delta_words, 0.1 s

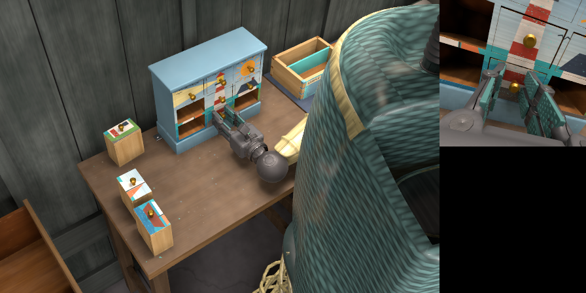R 14 1012 997, -58 0 82, 82 0 58, 33. Camera 1899, 0 75 66, 100 0 0

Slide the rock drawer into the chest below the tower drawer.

R right 5 near 5 tipaway 0 open 1
